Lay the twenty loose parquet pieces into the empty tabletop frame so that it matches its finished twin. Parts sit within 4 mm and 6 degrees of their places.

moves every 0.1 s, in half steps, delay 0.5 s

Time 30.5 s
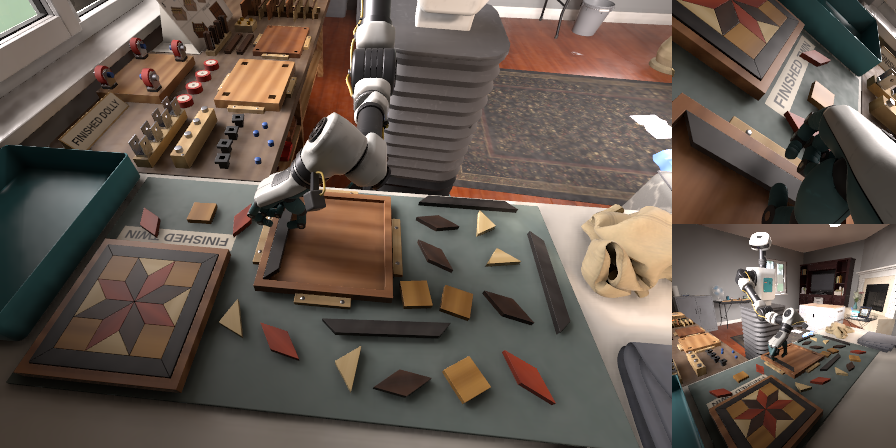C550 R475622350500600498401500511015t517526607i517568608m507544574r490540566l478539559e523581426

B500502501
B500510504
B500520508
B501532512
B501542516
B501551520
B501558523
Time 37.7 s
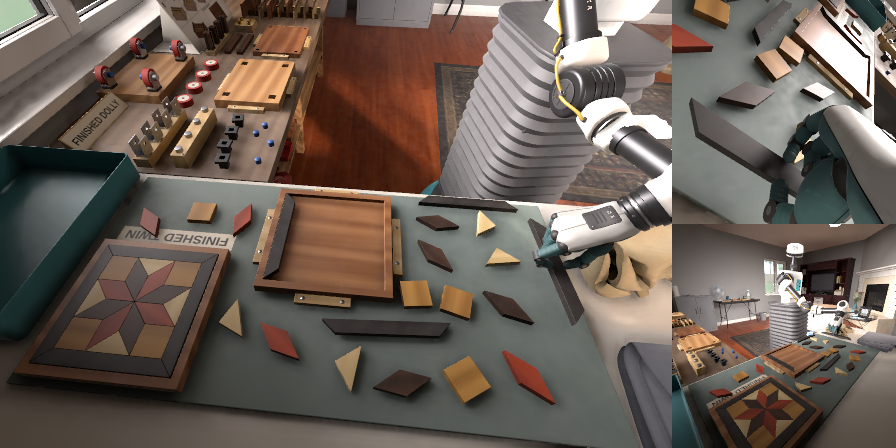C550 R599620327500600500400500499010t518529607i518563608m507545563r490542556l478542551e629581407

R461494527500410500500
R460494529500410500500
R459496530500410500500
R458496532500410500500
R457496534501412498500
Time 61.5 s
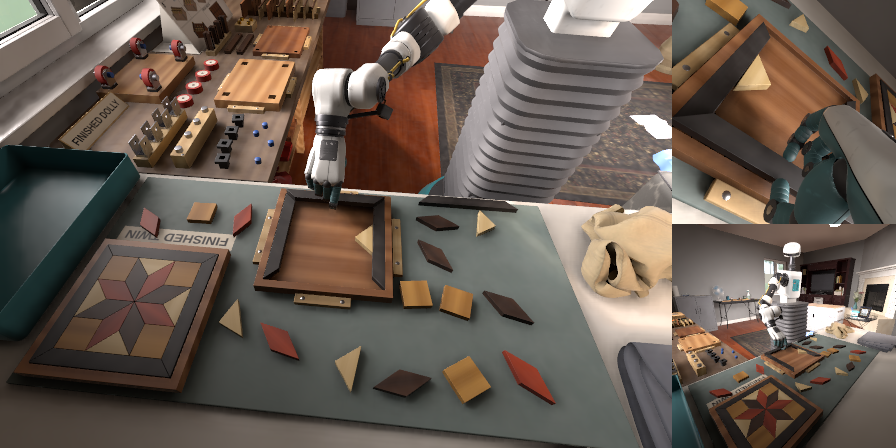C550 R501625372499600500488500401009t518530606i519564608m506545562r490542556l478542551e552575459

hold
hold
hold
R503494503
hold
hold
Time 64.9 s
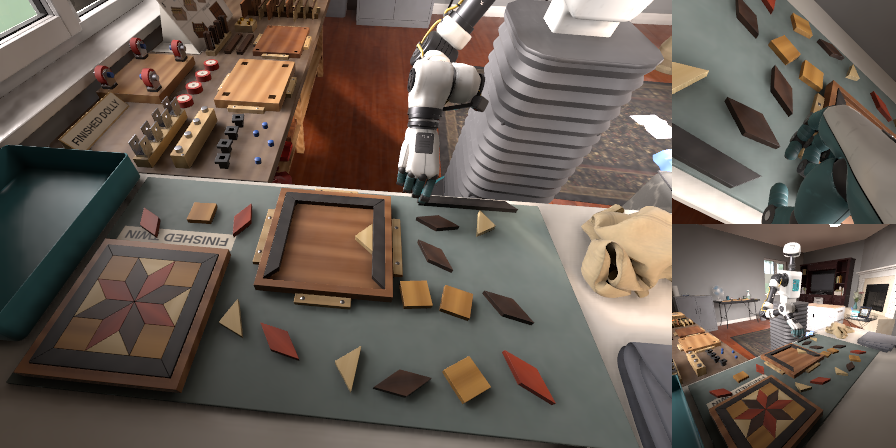C550 R550621373499600500489500401014t518526607i517567608m506543574r490540566l479539559e569592472

hold
R502500501
hold
hold
hold
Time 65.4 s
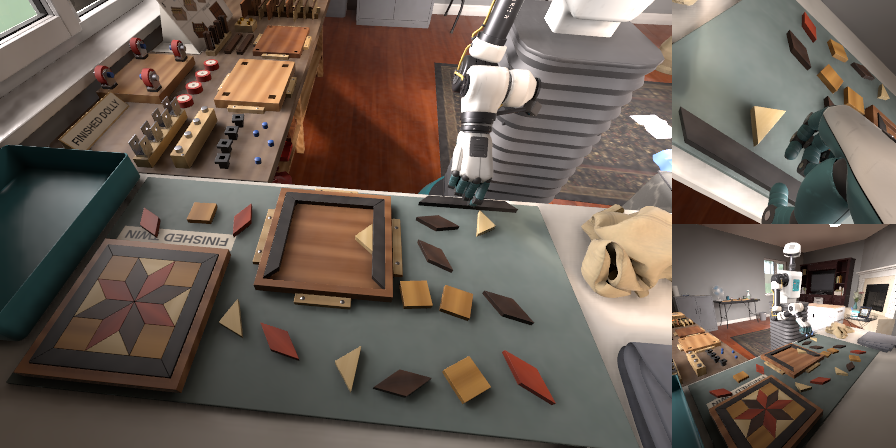C550 R575625374500600500490500401014t518526607i517567608m506543574r490540566l479539559e599603468

R503496499
hold
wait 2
R501508498499500502500
R499518497499502502500
R501524498
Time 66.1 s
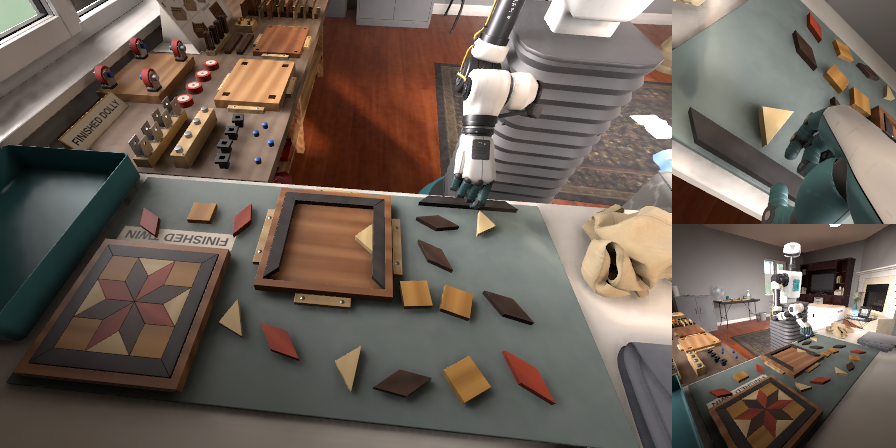C550 R576626374500600500490500401014t518526607i517567608m506543574r490540566l479539559e601604468

R502520501
R502512501
hold
hold
Rt500505500i501495500
hold
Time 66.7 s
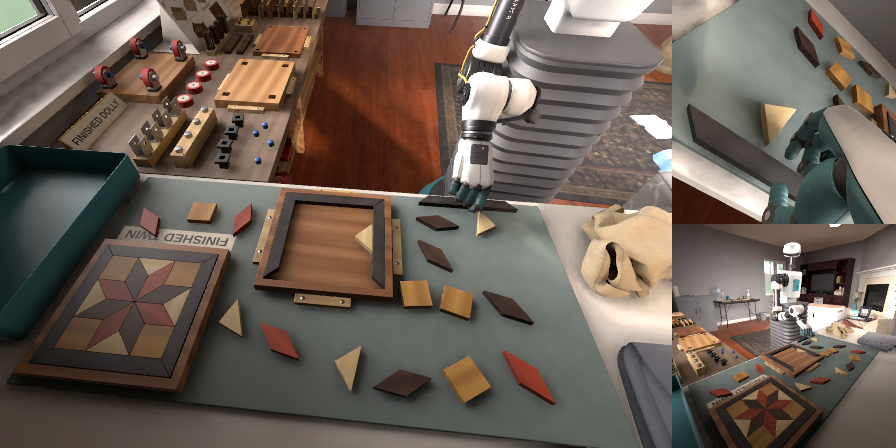C550 R576629373500600500489500401014t518526607i517567608m506543574r490540566l479539559e602604469

Ri500495500
Rt500499499i500499499
R502498501t500502498i500496498m500500499r500500499
Rt500506497i501493496m500500497r500500497l500500498
Rt501509497i502492496
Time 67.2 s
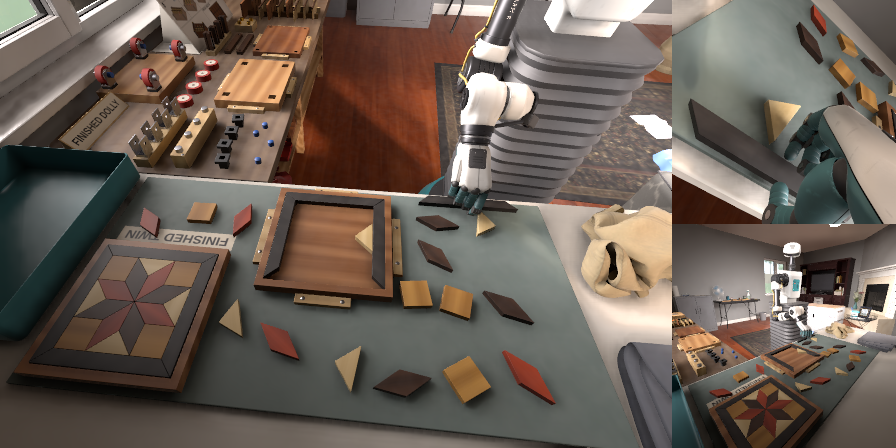C550 R576631373500600500489500401010t517529607i518564608m506543574r490540566l479539559e603604469

Rm500500497r500500497l501500497
Rt501509496i502490496m500500497r500500497
Rm500500497l501501497
Rm500500497r500500497
hold
R502488501m500500497r500500497l500500498
R502472501
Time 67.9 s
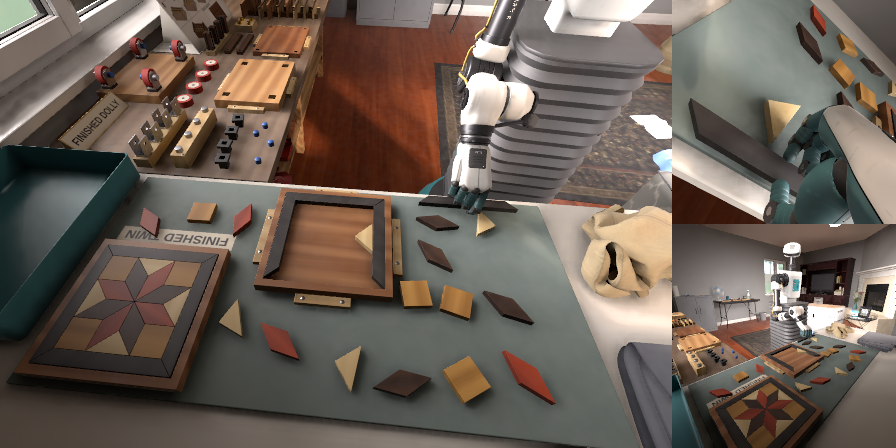C550 R575630373500600500489500401009t518529606i518563608m506543570r490540562l479539557e602604469

R490452498m500500497r499501498l500501498
R473438493500502500500
R441444486500506500500
R405466477500510500500m500501499r500501499l500501499
R379488473500512500500
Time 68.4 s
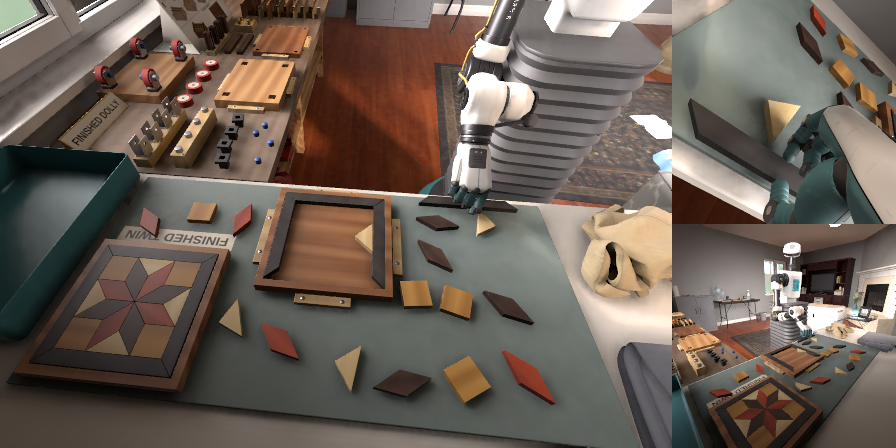C550 R576630373500600500489500401009t518529607i518563608m506543567r491540559l479540554e602604469

R370496469500514500500
R368494468500514500500r500501499l500501500
R370494469499514502500
R371494472497514501500
R369496471497514501500
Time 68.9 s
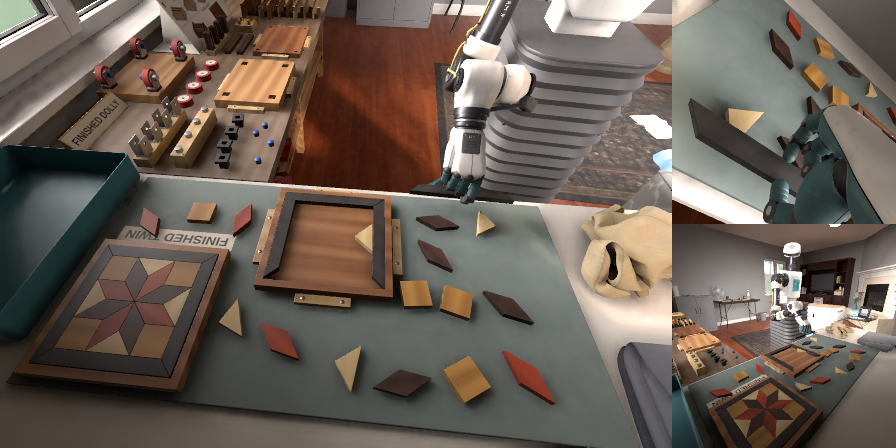C550 R562620370500600500485500401009t518529607i518563608m506544563r490541557l479541551e584599465

R369496471499514502500
R372496470499514502500
R388496472499512502500
R413494479499508502500
R447494486499506502500
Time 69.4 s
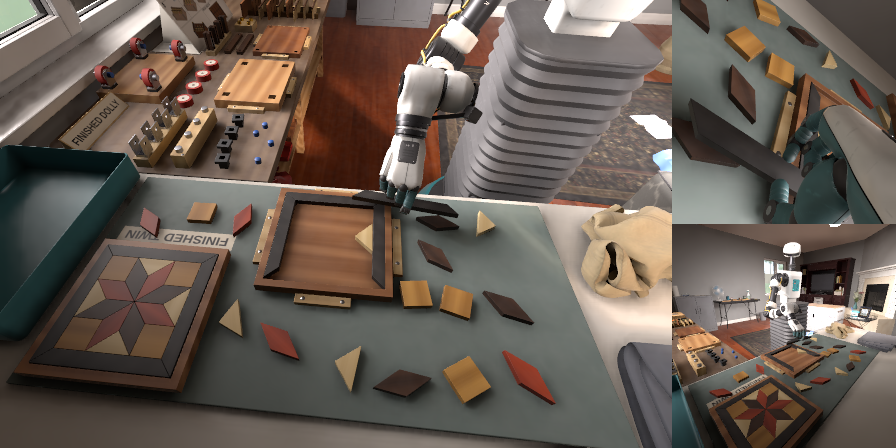C550 R534620363500600500475500403009t518529607i518563608m506544563r490542556l478542551e568589459

R478496495
hold
hold
hold
hold
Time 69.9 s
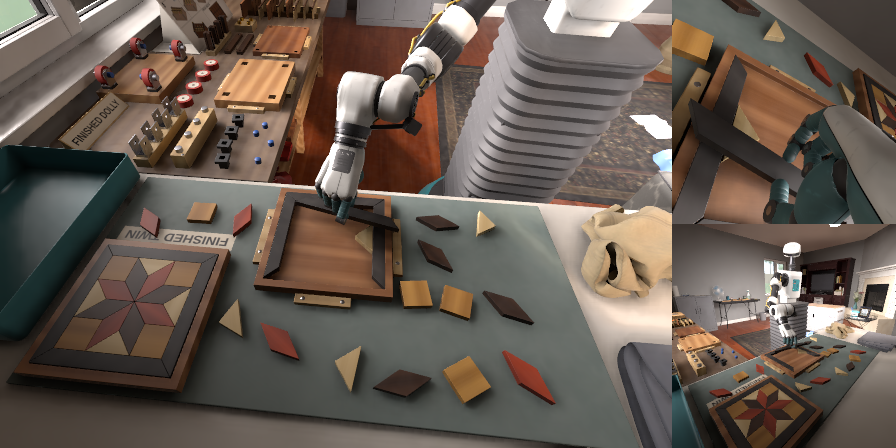C550 R505620357501600500465500406009t518529607i518563608m506544563r490542556l478542551e560577444

hold
B500498502
B500491508
B500480517
B499469526
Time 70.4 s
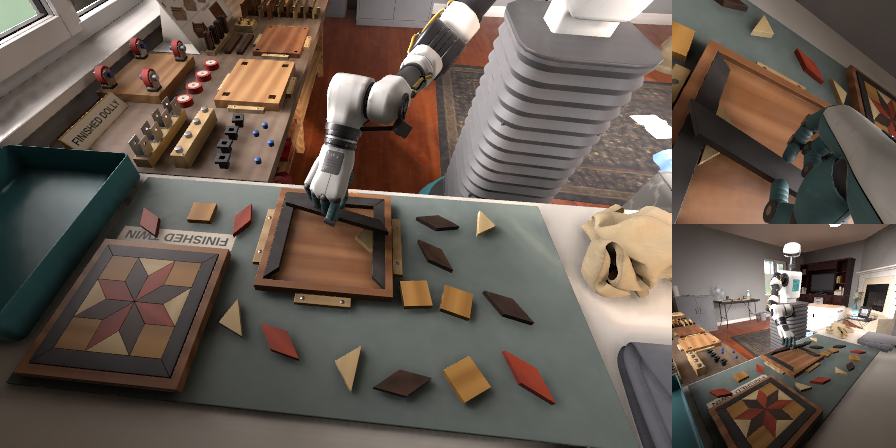C550 R502620356500600500464500407009t518529607i518563608m506544563r490542556l478542551e560575441

B499461533
B500455538
B501452542
R504494500 B501451543
B500453541
B500457537
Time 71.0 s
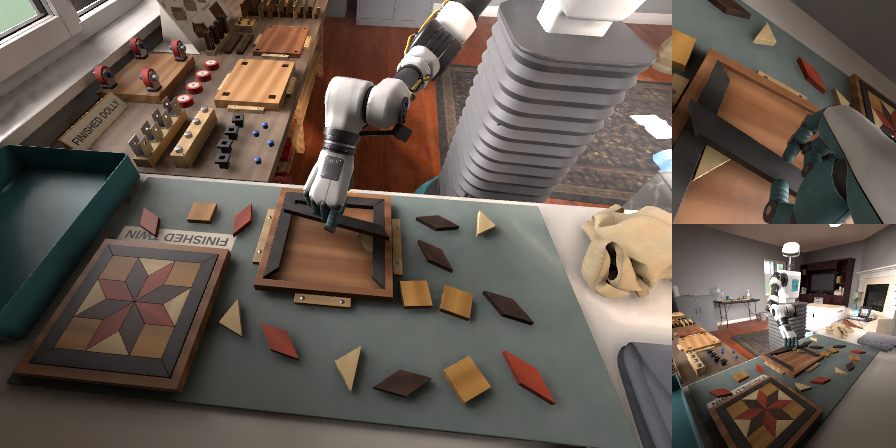C550 R500620349500600500469500405009t518529607i518563608m506544563r490542556l478542551e551575437

B500464531
B500473524
B500483515
hold
hold
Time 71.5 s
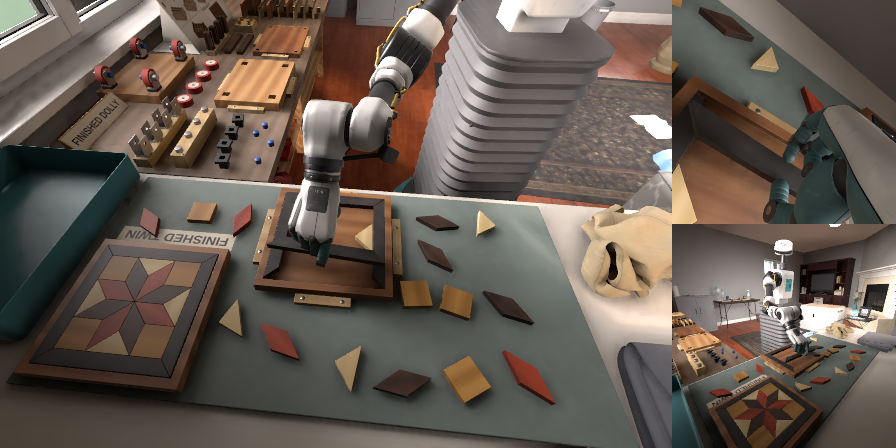C550 R496620331500600500483500401009t518529607i518563608m506544563r490542556l478542551e535575425

hold
hold
hold
hold
hold
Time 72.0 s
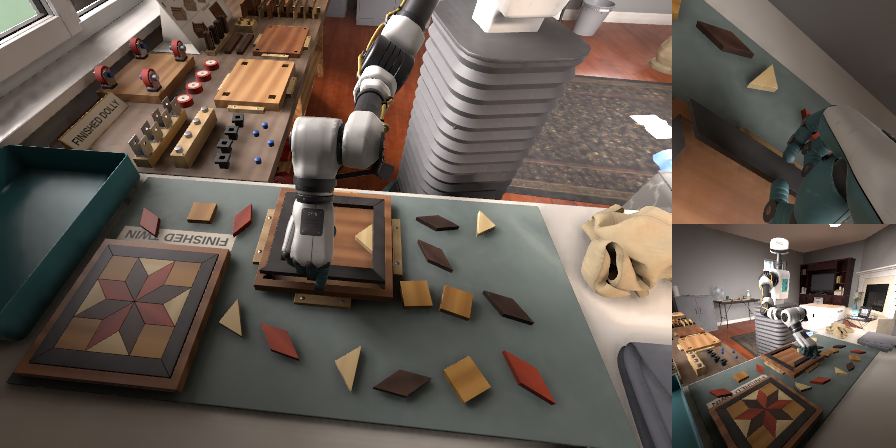C550 R496620323500600500490500401009t518529607i518563608m506544563r490542556l478542551e529575421

hold
hold
hold
R504512502
R504526500
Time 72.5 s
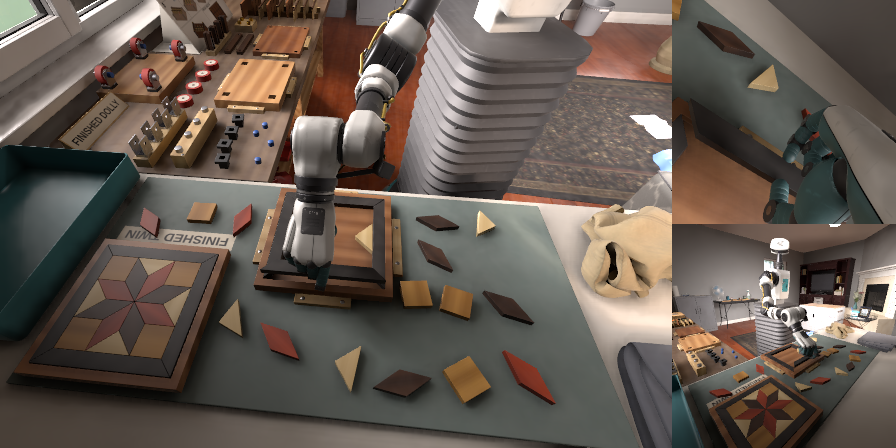C550 R496620323500600500489500401009t518529607i518563608m506544563r490542556l478542551e529575421

R504528500501500498500
R502514501
R502502505
R502498510
R502502510
R502504505
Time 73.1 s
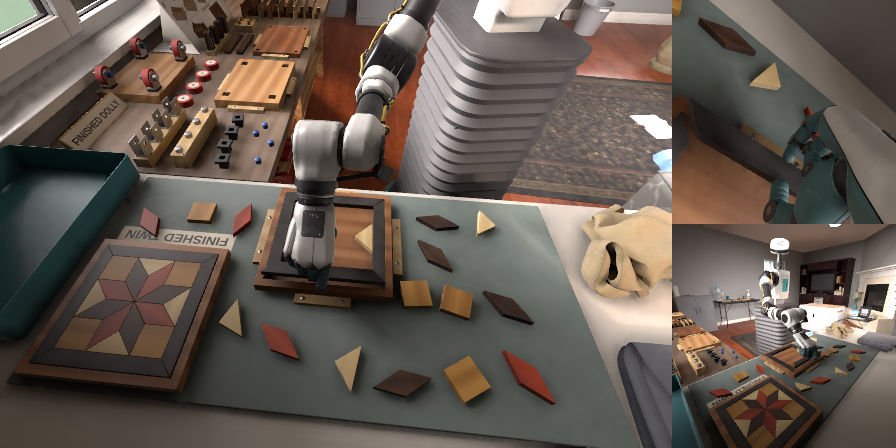C550 R496622323500600500489500401009t518529607i518563608m506544563r490542556l478542551e530575420

R502504501
R503502499
hold
hold
hold
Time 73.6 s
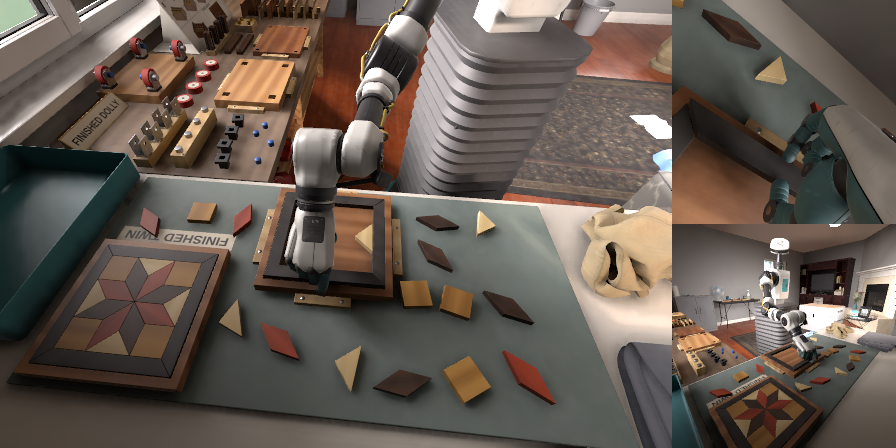C550 R496625324501600500489500401009t518529607i518563608m506544563r490542556l478542551e530576421

hold
hold
hold
R501494503
hold
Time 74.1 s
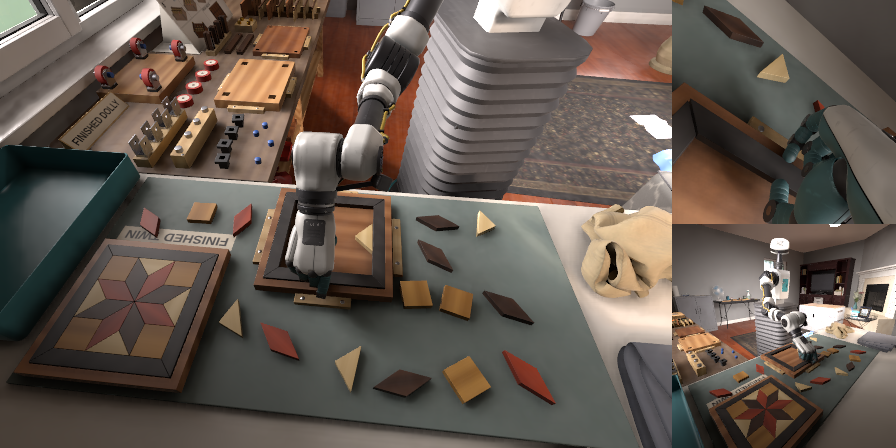C550 R496627323501600500489500401009t518529607i518563608m506544563r490542556l478542551e531576420

hold
Rt500504498i501495497
Rt501500500i500499500
Rt500498500i500502500
Rt500495501i500504500
Rt499497500i499505500m500500501r500500501
Ri499503500m500499505r500498503l500500503
Rm500498507r500498506l501498505
Rm500499507r500499504l501496504
R503492503m500500506r500500503l501498504
R503482503m500501504r500500502l500499503
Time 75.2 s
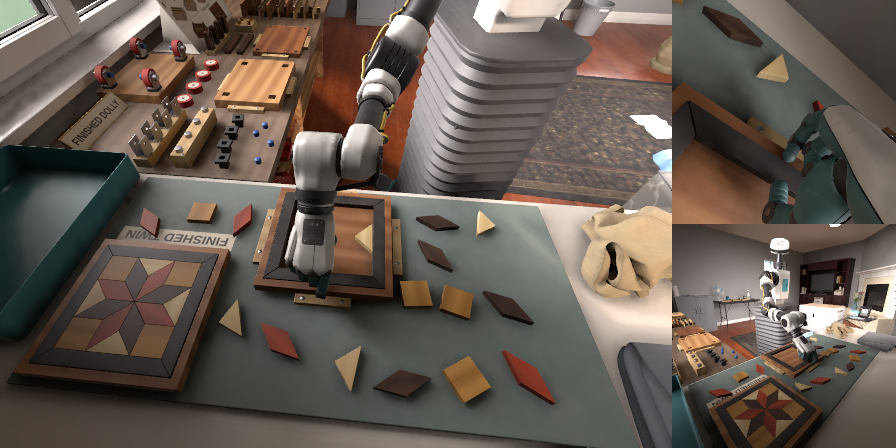C550 R496627323501600500489500401014t518526607i518566608m506544563r490542556l478542551e531575420

R513474501t498490501i498510499l500500502
R534468497499498502500r500500502l500500502
R572474494499494502500m500500501r500500502
R614484487500488500500r500500502
R641492484500486500500t500499499i500501500r500500502
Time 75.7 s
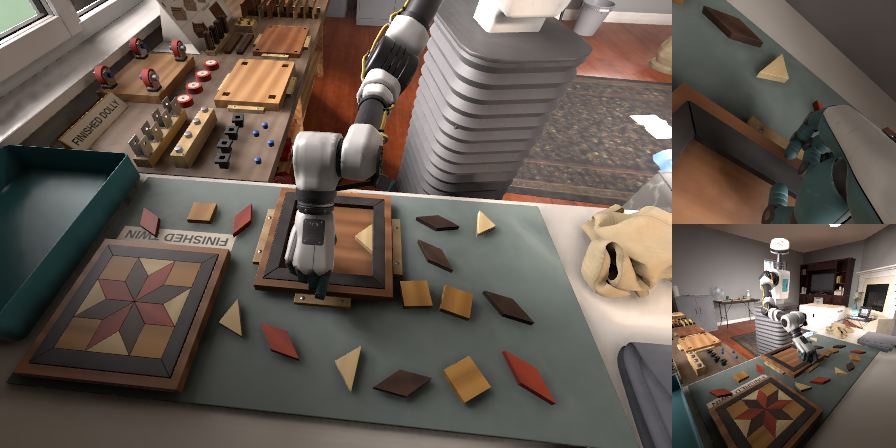C550 R496626323501600500490500401015t518526607i517568608m506543572r490541562l479539557e531576420

R653496482500486500500
R637502484499488502500
R609512487500490500500
R570516493500492500500
R536508498
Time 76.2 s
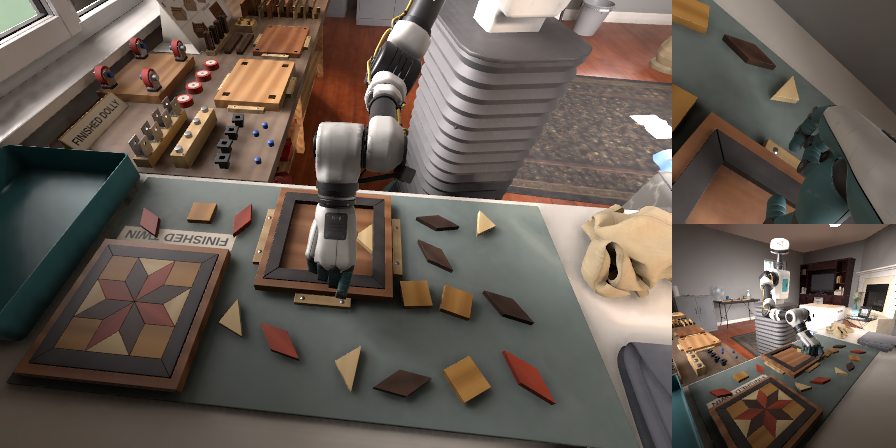C550 R511622321501600500494500400029t516516608i516578607m506543574r490540565l479539559e538581421

R511500500
hold
hold
R500510500500502500500
R500526500
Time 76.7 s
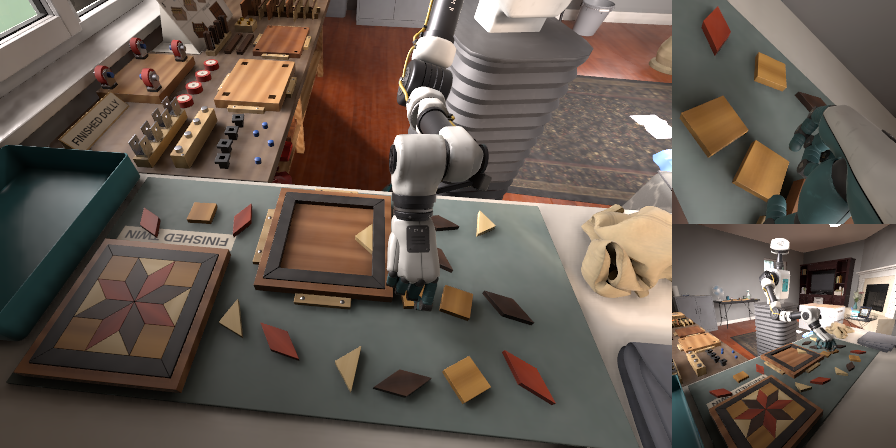C550 R536624318500600500502500400030t516516607i516578607m506543574r490540566l479539559e551586419

R500532500
R499524502
R501510503498500499500
R501502503
hold
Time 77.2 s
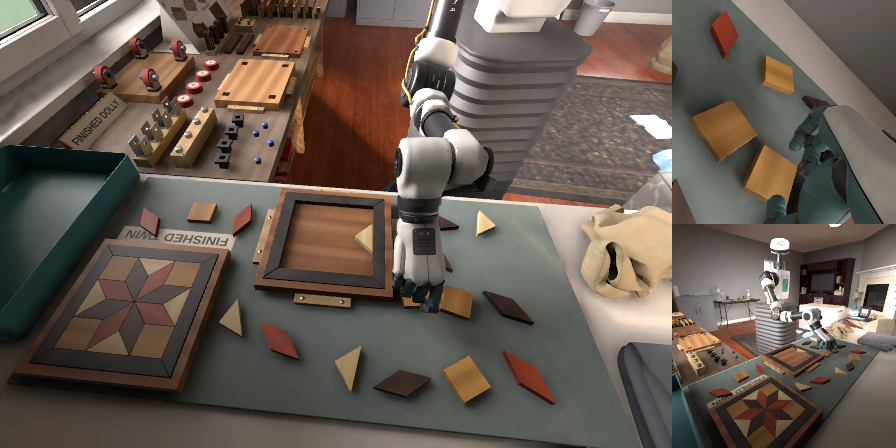C550 R537626317500600500502500400030t516516607i516578607m506543574r490540566l479539559e553586419

Rt501504499i501495500
Rt501505499
Rt500502500i500499500
Rt500504500i500496499m500500499r500500499l500500499
Rt500509498i501491497m500500497r500500497l500500497
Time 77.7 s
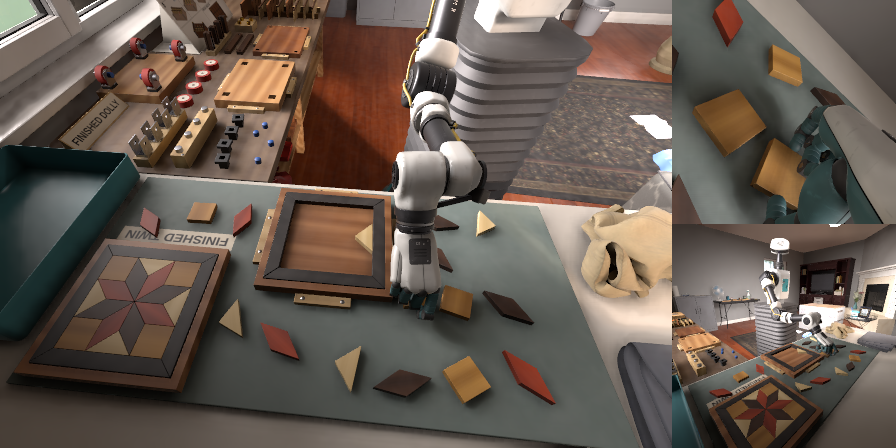C550 R537631317501600499502499400030t516516607i516578607m506543574r490540566l479539559e553586419

Rt501513497i502487496l501500497
Rm500500497r500500497
Rt501514497i502486496m500500497r500500497l501501498
Rm500500497l500500498
Rm500500497r500500497l500500498
Rm500500497r500500497l500500498
hold
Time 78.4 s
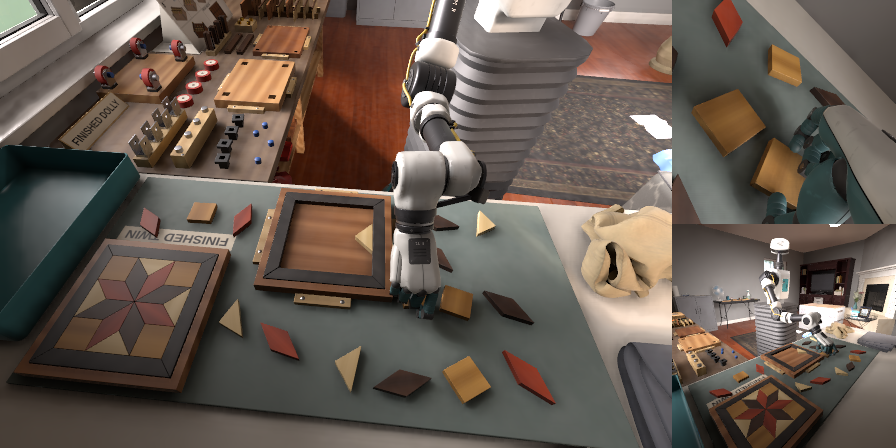C550 R537630317501600499502499400027t516518607i516577607m506544572r490540563l479539557e553586419

R501490503m500500497r499501498l500501498
R501478503
R502462501
R502454501t500514496m500501498r500501498l500501499
R495454507500502500500
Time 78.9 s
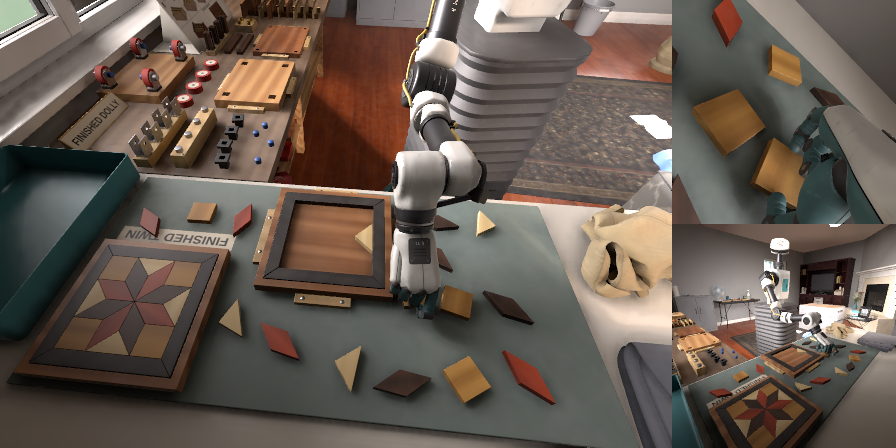C550 R537630317501600500502500400027t516518607i516577608m506544567r491540559l479540553e553586419

R481458514500504500500
R459468526500506500500
R434482539500508500500r500501500
R416492549502512501500
R410496553502512501500
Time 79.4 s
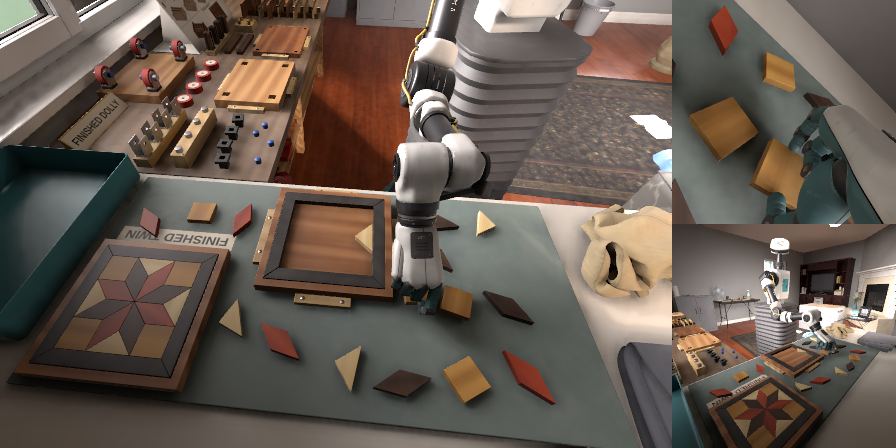C550 R537626317500600500502500400027t516518607i516576608m506544564r490541557l478541552e552586419

R421502549500512500500
R435512540500508500500
R459516526500506500500
R479508513
hold
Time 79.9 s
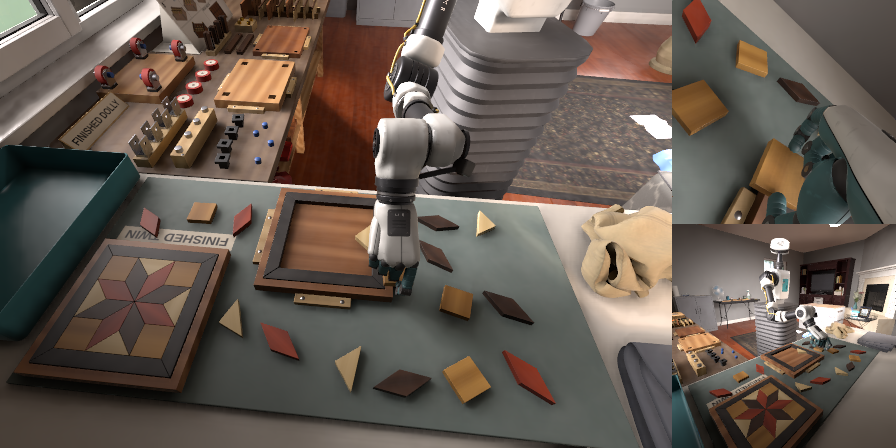C550 R526620324500600500496500400028t516518607i516576608m506545563r490542556l478541551e542586425

hold
hold
R504502502
R502508501498500499500
R502512501
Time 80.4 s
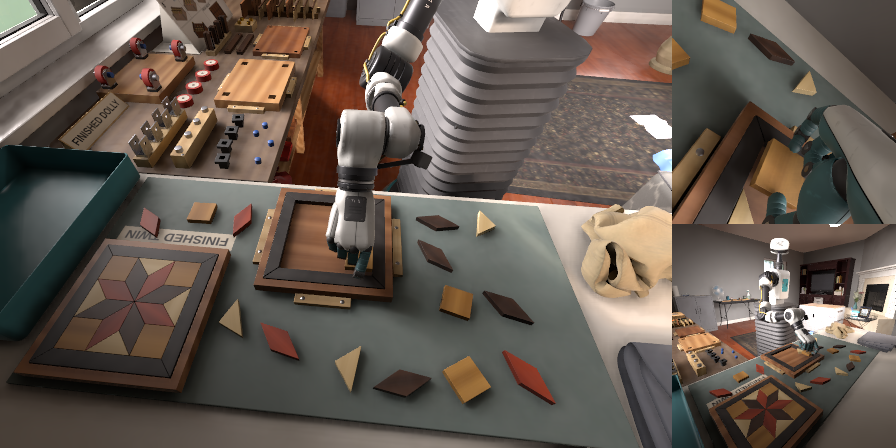C550 R512623332500600500490500401028t516518607i516576608m506545563r490543556l478541551e531585433

R502512501
R505508498
R506504496
hold
hold
hold
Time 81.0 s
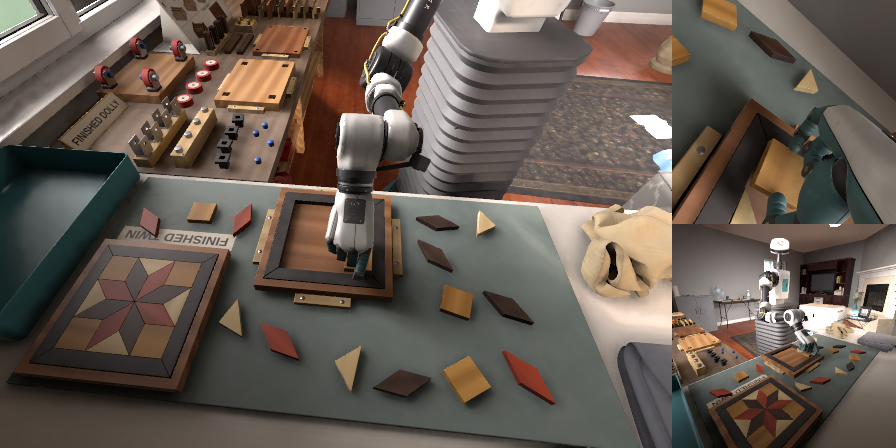C550 R512625332501600499490500401028t516518607i516576608m506545563r490543556l478541551e532586434

Rt500507498i501493498
Rt500499500i500499500
Rt500498500i500502500
hold
hold
hold
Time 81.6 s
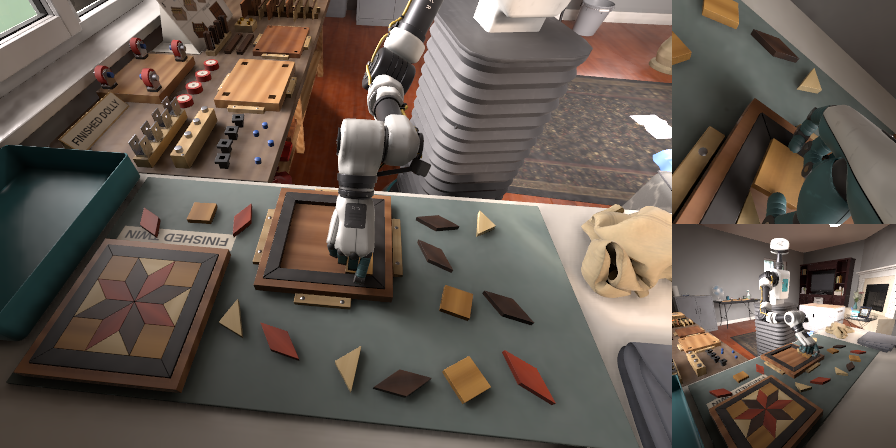C550 R512626331501600499490499401028t516518607i516576608m506545563r490543556l478541551e533586433

R502492501
R502484501i500501500
R512474498500502500500m500500501
R527470492500506500500m500499505r500499504l500499504
R556476480500510500500m500500506l500499503
R585486468500516500500m500500506r500497504l501498506
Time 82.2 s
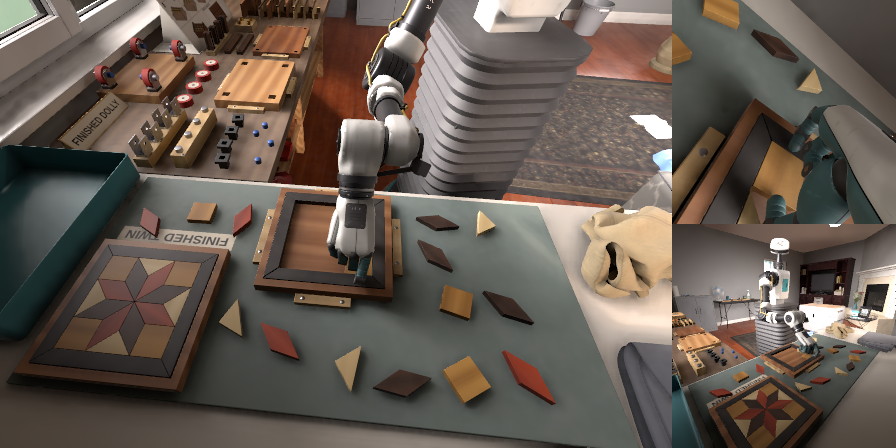C550 R513626331501600499490499401030t516516607i516578607m506545563r490543556l478541551e533586433

R608492459499520502500m500500506r500499505
R618496456501522503500m500499505r500499505l501499504
R618496456501522503500r500501503l500500502
R616496456500522500500r500500502l500500502
R606504460500520500500l500500501
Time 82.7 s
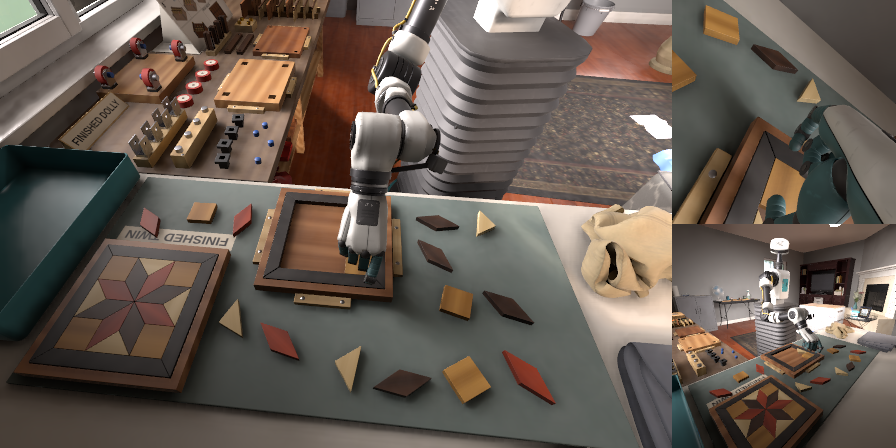C550 R521622327501600499484500401030t516516607i516579607m506544569r490541560l478540555e540588429

R585520468500516500500r500500501
R555526482499510502500
R526516494
hold
R501496503500500500500
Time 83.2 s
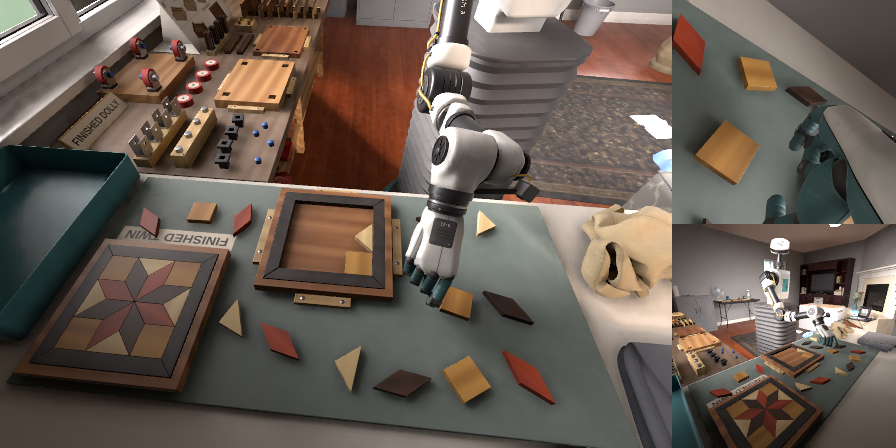C550 R548622316500600500466500406030t516516607i516579607m506543574r490540565l479539560e567587418

hold
R502498501
R500508500
R500516500501500498500
R500520500
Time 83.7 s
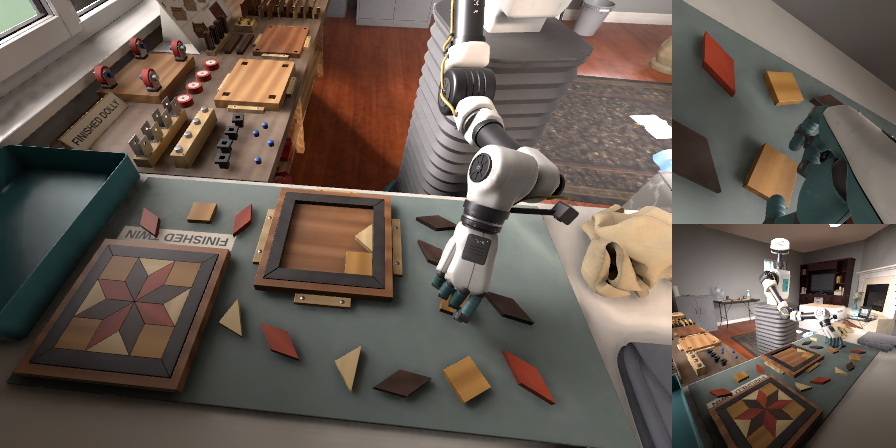C550 R555626314500600500462500407030t516516607i516579607m506543574r490540566l479539560e573586416

R500518500
R502510501
R501504503
hold
Rt500503499i500495500
Rt500504499i500499500
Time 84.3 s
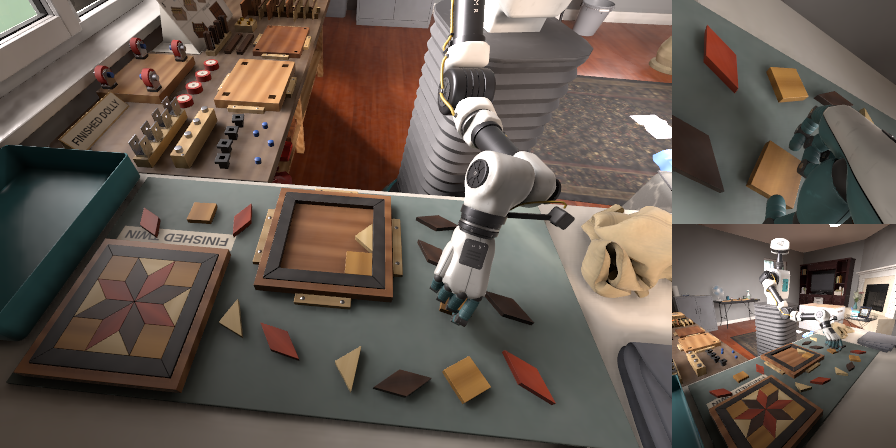C550 R555629313501600500462501407030t516516607i516579607m506543574r490540566l479539560e573586416

Rt500502499i500498500
Rt500505499i501495499m500500499r500500499l500500499
Rt501509498i502489497m500500497r500500497l501500497
Rt501513497i502486495
Ri502487496m500500497r500500497
Ri502486496m500500497r500500497l501500497
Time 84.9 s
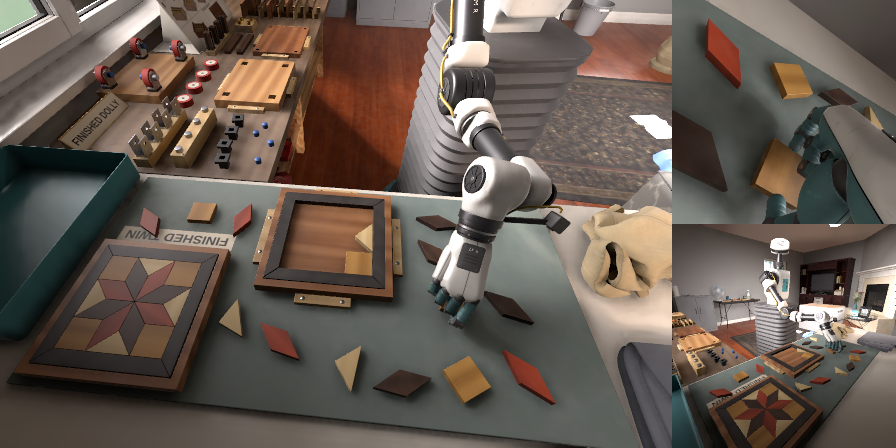C550 R555631313501600500462501407028t516517607i516578608m506543574r490540566l479539560e572586416

Rm500500497
Rm500500497r500500497
Rm500500497r500500497l500500498
hold
R502488501i502486495m500500497r499501498l500501498
R502470501
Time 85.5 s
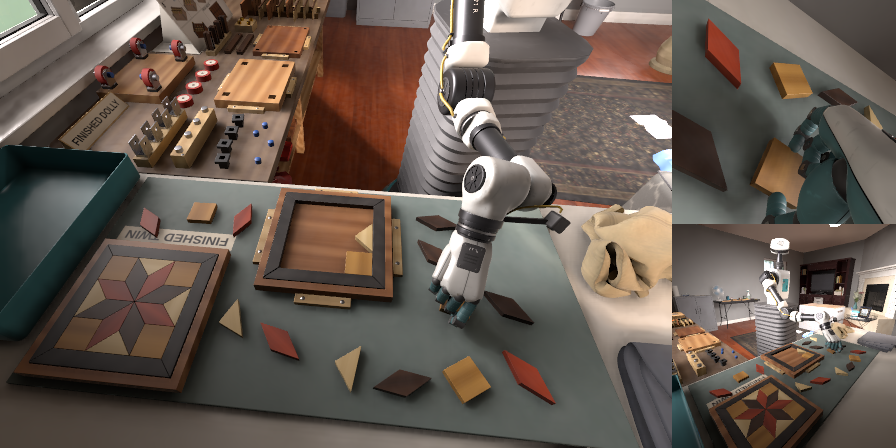C550 R555630314501600500462501407027t516518607i516577608m506543569r490540561l479539555e572586416

R494450508
R483438525499498502500m500501499r500501499l500501499
R459446550499492502500
R435468577500486500500
R418488596500484500500t500513496m500501499r500501499l500501499
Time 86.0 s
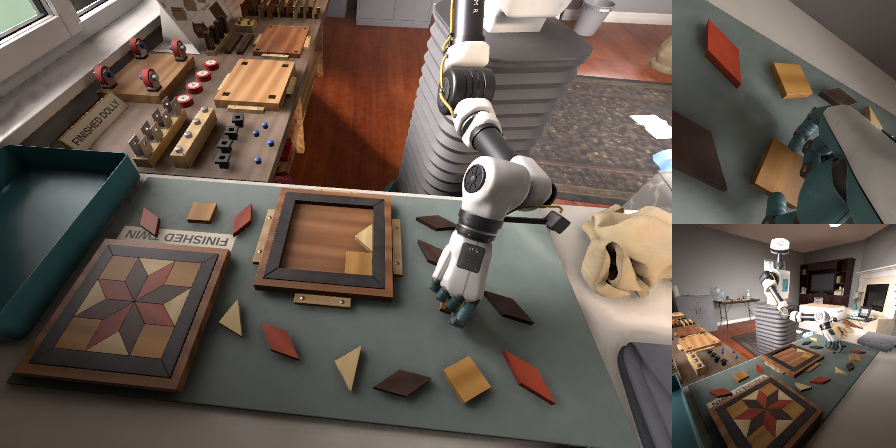C550 R555630314501600501462501407027t517518607i516577608m506543565r490540558l479539553e572586416

R413496604500482500500
R412496606500482500500
R413496604500482500500
R415496603500482500500
R419496598500482500500
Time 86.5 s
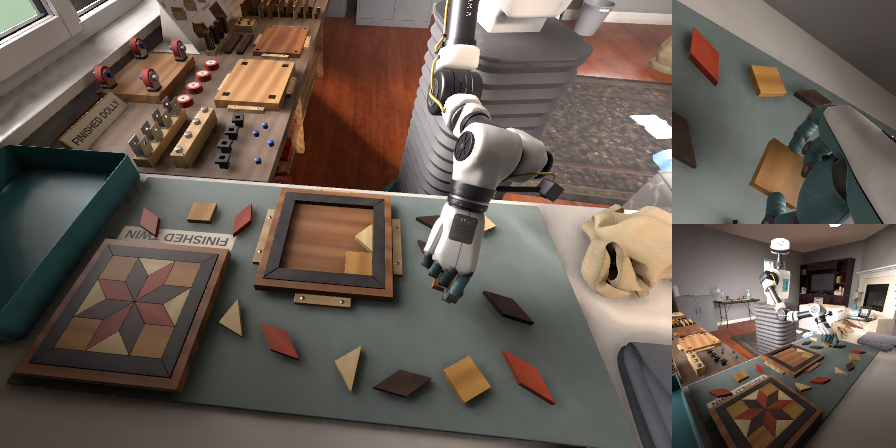C550 R546620324500600500467500405027t517518607i516576608m506544563r490541557l479541551e561592426

R427500591502484501500
R440510575503488499500
R458516554501490498500
R479512528
R494502508500498500500
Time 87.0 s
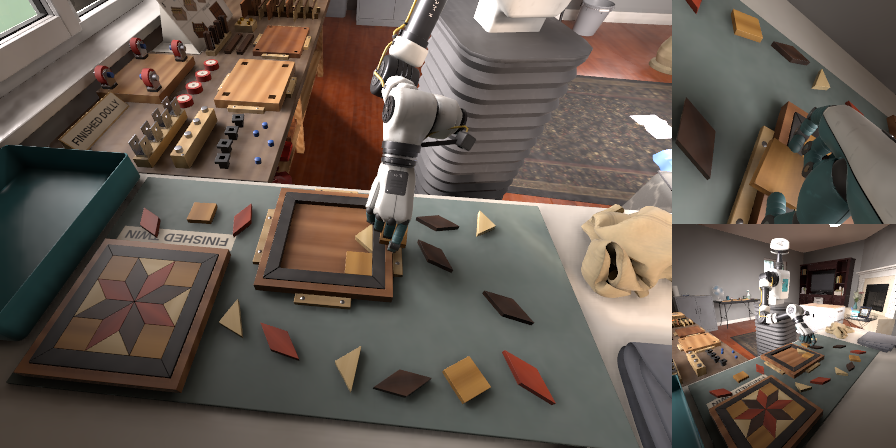C550 R527620346500600499480499402028t517518607i516577608m506545563r490542556l478542551e535594448

hold
hold
hold
hold
R499498502
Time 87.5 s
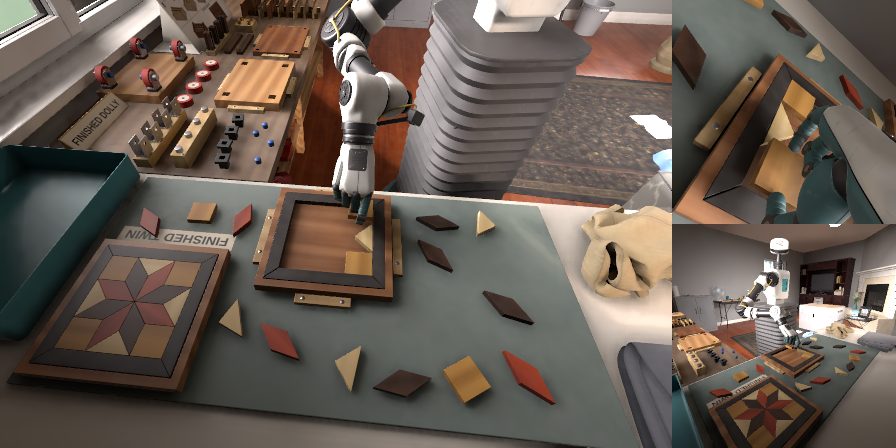C550 R514623362500600500490500400028t517518607i516577608m506545563r490542556l478542551e509576467

R500498500
R500498500
hold
hold
R500502500499500497500
R500506500
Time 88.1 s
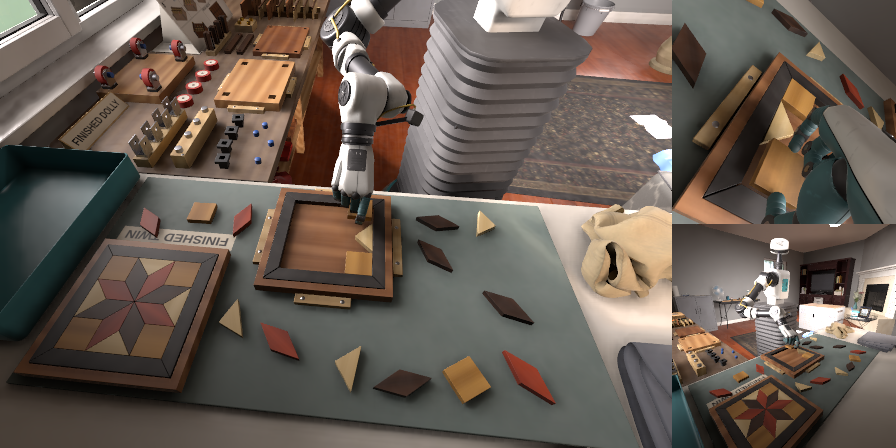C550 R514623362500600500490500400028t517518607i516577608m506545563r490542556l478542551e509576467

R500512500499500497500
R504512500
R510508502
R514502504
hold
hold
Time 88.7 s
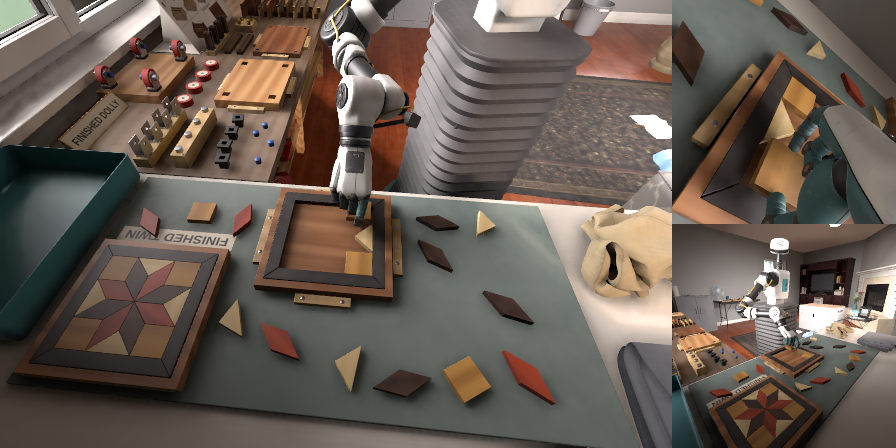C550 R514624362501600500490500400028t517518607i516577608m506545563r490542556l478542551e509577467

R504498502
hold
hold
Rt500507498i501493498
Rt501500500i500499500
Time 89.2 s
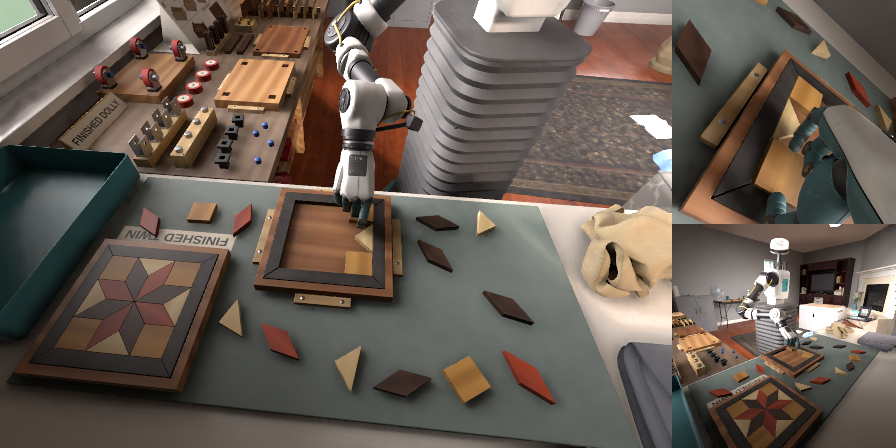C550 R515626362502600499490500400028t516518607i516577608m506545563r490542556l478542551e511579467

R502498501t500498500i500502500
hold
Rt499498501
hold
R502492501
R502486501
R513478501500498500500t501504499i500495500m500498512r500498510l501497509
R533474499500494500500t501503499
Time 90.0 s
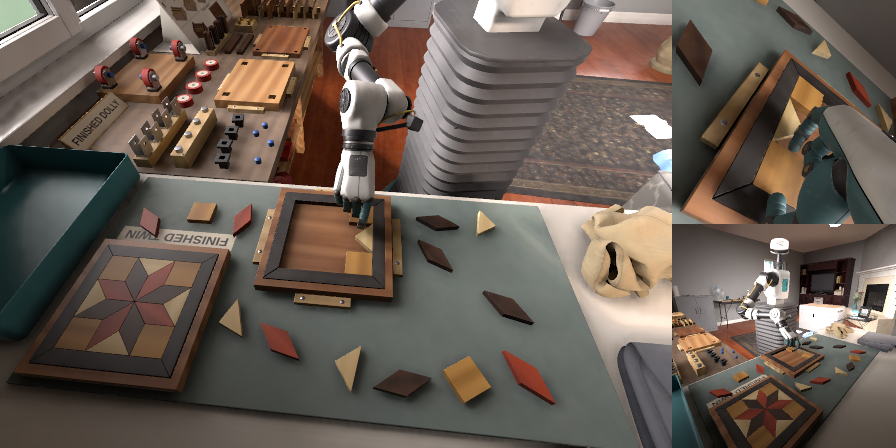C550 R516626362502600499490500400030t516517607i516578608m506545563r490542556l478542551e512579467

R569476496500490500500t501504499i500495500
R609486494499484502500t500502499i500499499m500501502l500500502
R638494493501482503500t500506498i500496498m500501498r500501498l500501498
R649496491501480503500t500499500i500498500m500501500r499500500l500501500
R634504491501482503500t500501500i501496500m500500499r500500499l500500499
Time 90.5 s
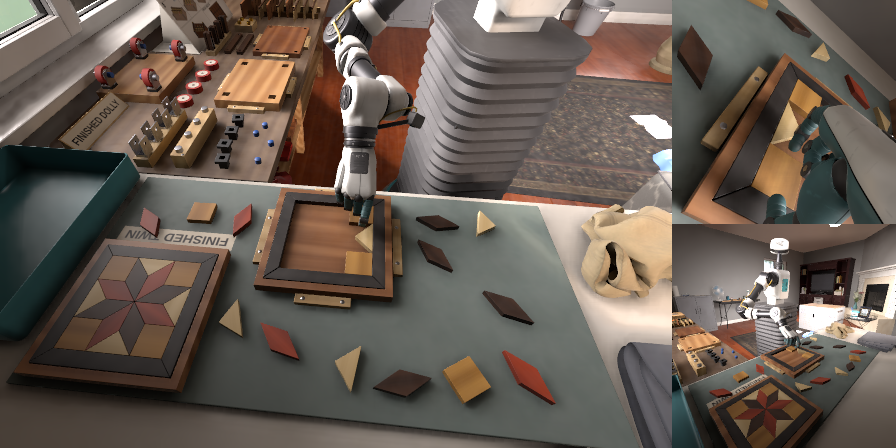C550 R517624362502600500491500400027t516518607i516576608m506543569r490540561l479540555e511578467

R611520495499484502500t500498501i500502501m500500502r500500502l500500501
R571528497499490502500
R535518500t500499500m500500501r500500501
R510504502500498500500
hold
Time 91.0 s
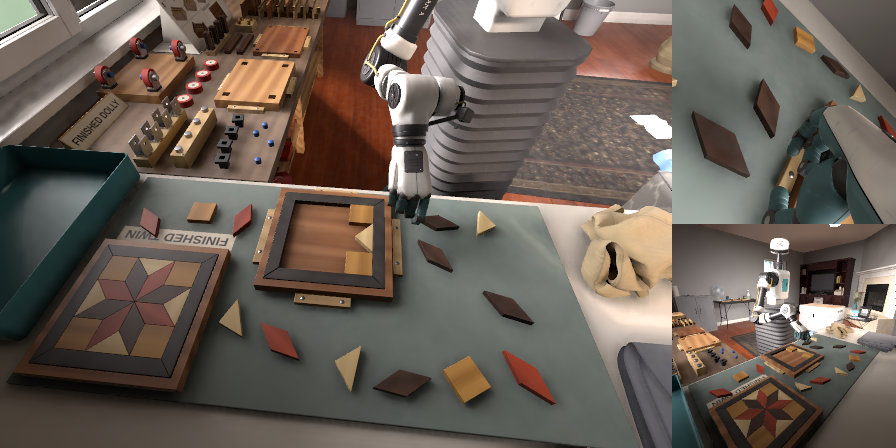C550 R547622359500600500505500400021t516522606i517571607m506544573r490540565l479540559e543599459

R501496503
R502496501
hold
hold
R502496501
